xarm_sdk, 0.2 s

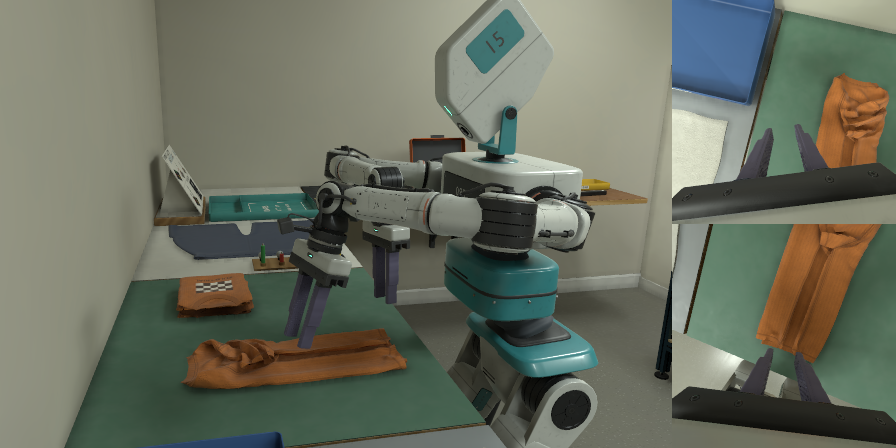R 325 15 945, -1 6 -100, 22 -97 -6, 40. L 557 217 963, 29 5 -96, 34 -94 5, 40. Base. Camera 709 1150 1416, -22 -94 -25, -97 23 1
right.set_servo_cartesian([325.0, 15.1, 944.5, -176.4, -0.4, 13.0])
right.set_gripper_position(263)
left.set_servo_cartesian([556.8, 216.5, 962.6, 177.0, -16.8, 20.8])
left.set_gripper_position(266)
base.move(0.0, 0.0, 0.0)

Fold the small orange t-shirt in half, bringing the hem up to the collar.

right.set_servo_cartesian([324.1, 8.9, 943.5, -176.1, -0.4, 7.7])
left.set_servo_cartesian([545.5, 212.6, 961.0, 177.4, -16.2, 15.5])
base.move(0.0, -0.1, 0.0)
